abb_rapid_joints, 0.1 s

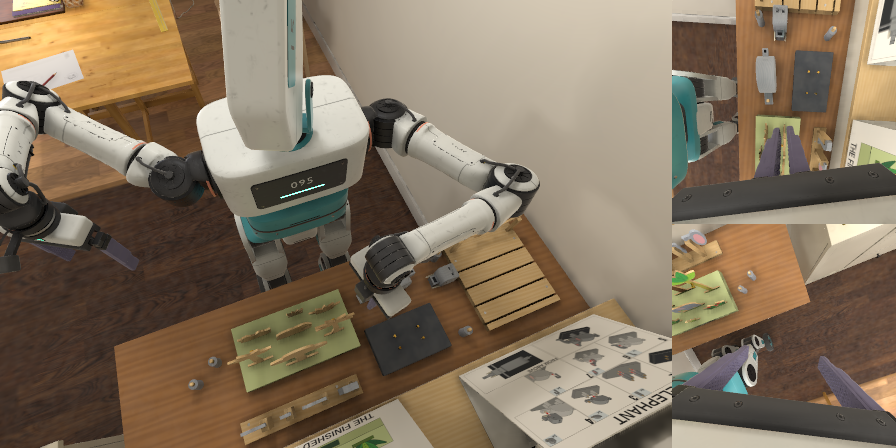R joints 70 138 -37 132 -51 107 -144, 129 -440 321, 0 0 -100, -48 -88 0, 128. L joints 102 26 -84 107 -76 98 4, 390 69 239, 0 0 -100, 98 21 0, 12. Torso joints 385. Base. Camera 536 -90 1008, -41 18 -90, 36 93 3
T_ROB_R: MoveAbsJ [70.3,137.7,-36.8,131.7,-51.3,107.2,-144.3], vmax, fine, tool0;
T_ROB_R: g_MoveTo 128.0;
T_ROB_L: MoveAbsJ [101.9,26.3,-83.6,106.5,-76.0,97.8,4.1], vmax, fine, tool0;
T_ROB_L: g_MoveTo 11.7;
Set_torso [384.9];
Set_base [0.0,0.0,0.0];

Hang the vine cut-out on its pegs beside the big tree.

T_ROB_R: MoveAbsJ [70.3,137.8,-36.8,131.8,-51.2,107.2,-144.3], vmax, fine, tool0;
T_ROB_L: MoveAbsJ [101.8,27.5,-83.4,107.5,-76.0,98.0,3.3], vmax, fine, tool0;
T_ROB_L: g_MoveTo 29.7;
